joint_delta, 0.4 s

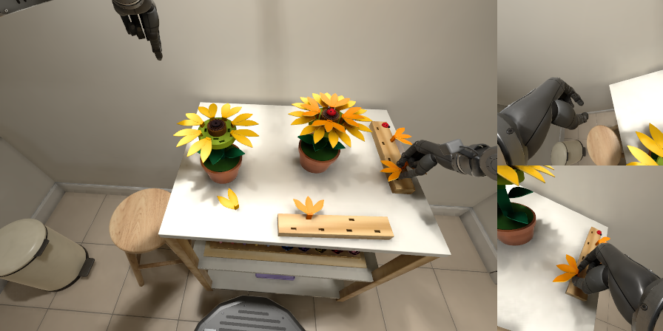R joints 59 76 -71 99 79 -38 29, 494 -368 855, -1 30 -95, 100 0 -1, 1, tips 15 34 124, 16 58 125, 6 43 72, -10 41 64, -21 40 58. L joints 120 39 -109 80 78 -74 63, 622 262 1094, 0 0 -100, -94 -35 0, 8, tips 15 -31 125, 16 -63 126, 7 -44 74, -10 -41 66, -21 -39 59. Torso joints 276. Base. Head 5 49. Camera 96 5 1359, 61 5 -79, 8 -100 -1

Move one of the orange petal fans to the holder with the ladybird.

R498501501495508502489499t501502500i500499500m500500500r500500500l501500501 L500500500500500500500499t500500500i500500500m500500500r500500499l500500500 B500500500
